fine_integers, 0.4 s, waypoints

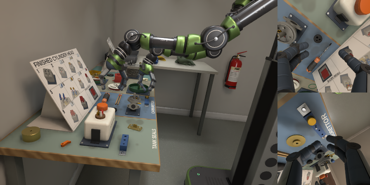R 604 -8 79, -16 51 -84, -89 30 35, 13, tips 0 -15 146, 12 14 147, -12 14 147. L 767 197 136, 8 5 -100, 81 58 9, 69, tips 0 44 143, 12 -42 145, -12 -42 145. Base. Camera 607 1033 426, 4 -94 -34, -99 -7 9
60402,-836,7899,-15790,24033,8043,1262,0,-1531,14563,1152,1447,14703,-1151,1436,14706,76674,19729,13565,14202,27502,1282,6874,0,4359,14307,1151,-4241,14451,-1151,-4209,14450,0,0,0

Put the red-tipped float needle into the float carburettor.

60459,-1189,3085,-16035,23906,7906,1235,0,-1523,14567,1152,1436,14707,-1152,1426,14711,76955,19893,13588,14456,27351,1318,6832,0,4308,14310,1152,-4222,14463,-1151,-4190,14462,-1,4,1
